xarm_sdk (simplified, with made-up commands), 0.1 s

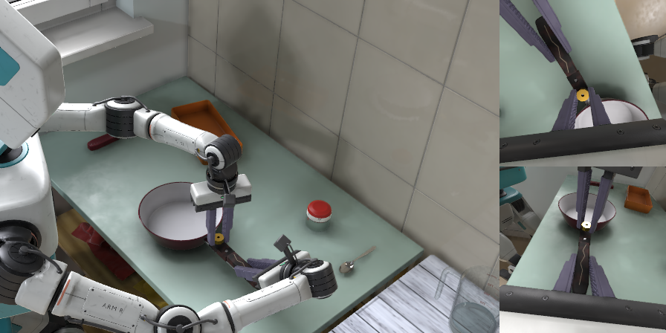R 540 -173 833, -27 76 -59, 94 34 0, 27. L 506 -76 848, 0 0 -100, -100 1 0, 24. Base. Camera 58 -1187 2093, 32 69 -65, 93 -36 7
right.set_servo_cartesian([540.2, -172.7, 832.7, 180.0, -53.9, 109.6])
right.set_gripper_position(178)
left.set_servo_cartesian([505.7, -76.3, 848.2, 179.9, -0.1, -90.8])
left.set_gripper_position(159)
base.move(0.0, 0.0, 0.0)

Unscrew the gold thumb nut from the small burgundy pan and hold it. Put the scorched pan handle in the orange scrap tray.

right.set_servo_cartesian([540.2, -172.7, 832.6, 180.0, -53.9, 109.6])
right.set_gripper_position(0)
left.set_servo_cartesian([505.9, -76.3, 847.1, 179.9, -0.1, -74.3])
left.set_gripper_position(3)
base.move(-0.2, 0.0, 0.0)
